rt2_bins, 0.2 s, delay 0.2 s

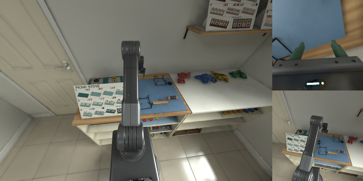R 732 -142 124, 16 -5 -99, 33 94 0, 76. Base. Head -6 46. Camera -87 -9 759, 69 -7 -72, -11 -99 0

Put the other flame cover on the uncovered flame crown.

0 125 89 126 127 124 122 79 128 128 128 128 128
